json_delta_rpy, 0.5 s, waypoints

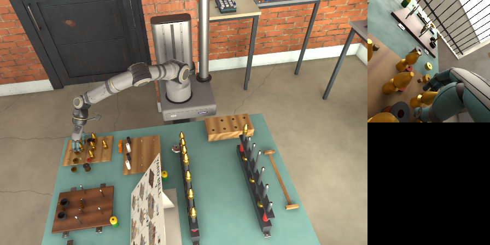R 324 -508 39, 4 -14 -99, 94 -34 9, 33, tips 12 17 104, 20 62 105, 5 62 106. Base. Camera 1213 -54 1070, -68 4 -73, 11 99 -5

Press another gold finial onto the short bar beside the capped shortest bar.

{"arm": {"position": {"x": -0.4, "y": -0.2, "z": -0.4}, "grip": 0.26, "thumb": {"thumb_x": 0.0, "thumb_y": 7.5, "thumb_z": 0.0}, "index": {"index_x": -0.4, "index_y": -6.3, "index_z": -0.4}, "middle": {"middle_x": 0.0, "middle_y": -5.8, "middle_z": -0.4}}, "base": {"forward": -0.1, "left": 0.0, "turn_left": 0.0}}
